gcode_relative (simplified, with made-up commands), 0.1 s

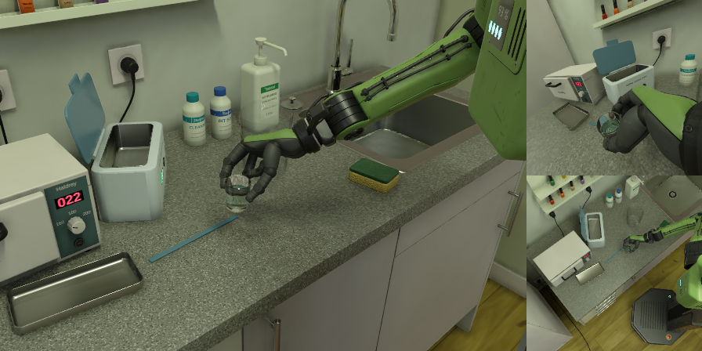R 386 -319 110, 43 59 -68, 83 -55 4, 37, tips 15 19 124, 24 72 125, 6 71 125, -10 43 56. Camera 294 404 569, 6 -86 -51, -100 -8 1

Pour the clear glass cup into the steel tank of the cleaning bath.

G91 G1 X16.8 Y-1.8 Z8.6 A-0.8 B0.1 C-3.4 S22.8
